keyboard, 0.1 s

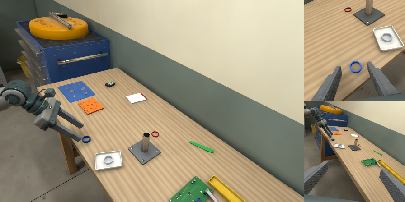R 84 368 -105, -8 34 94, 99 -9 12, 128. L -241 569 551, 65 75 13, 20 0 -98, 64. Camera 1422, 6 57 82, 99 -11 0

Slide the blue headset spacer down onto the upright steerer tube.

-
